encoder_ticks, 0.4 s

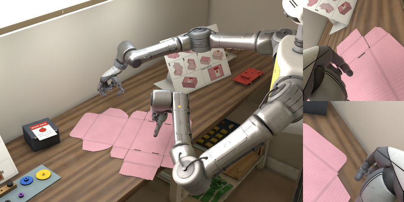R joints 74 34 -72 60 73 -56 37, 834 -150 87, -20 8 -98, 97 16 -18, 30, tips 14 19 122, 16 82 124, 6 47 80, -11 44 72. L joints 42 35 -48 119 57 -72 -13, 561 25 74, 17 2 -99, -11 99 0, 53, tips 11 -3 134, 16 -99 135, 7 -47 80, -10 -43 71. Torso joints 770. Base. Camera 232 1408 1063, 22 -83 -52, -96 -26 2
2889,2433,1224,2735,2876,1407,2470,30,14,19,122,16,82,124,6,47,80,-11,44,72,2526,2449,1506,3404,2701,1232,1896,53,11,-3,134,16,-99,135,7,-47,80,-10,-43,71,770,0,0,2048

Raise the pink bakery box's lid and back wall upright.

2857,2368,1220,2625,2862,1464,2422,30,15,19,122,16,82,124,7,46,80,-11,43,72,2503,2443,1490,3382,2678,1259,1875,53,11,-3,134,16,-98,135,7,-47,80,-10,-43,71,770,0,0,2048
